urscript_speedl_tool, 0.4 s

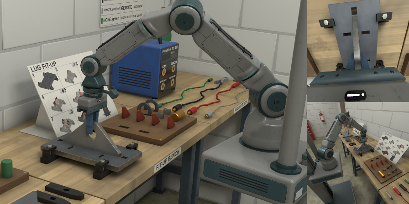R -170 596 1632, 0 100 0, -47 0 -88, 16. Base. Camera 1524, 2 29 96, 100 -6 0

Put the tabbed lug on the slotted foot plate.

speedl(in_tool([-0.001, 0.000, 0.014, 0.00, 0.00, 0.00]), a=5)
rq_move(179)
set_base([0.000, 0.000, 0.000])
